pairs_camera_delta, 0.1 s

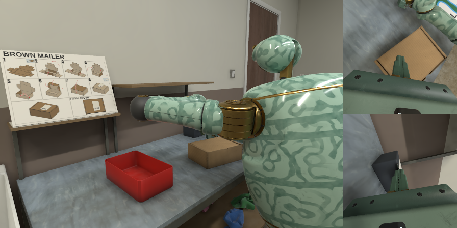R 205 101 1424, -62 -12 78, -2 -98 -17, 0. L 164 97 1040, 23 71 67, 93 4 -37, 0. Base. Camera 422, -2 -99 -17

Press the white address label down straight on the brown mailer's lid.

R: position x=+0 y=-7 z=-2 rotation rx=-0.2 ry=+0.1 rz=-0.1 grip=+1 | L: position x=+0 y=+0 z=+0 | base forward=+0 left=+0 turn_left=+0.0
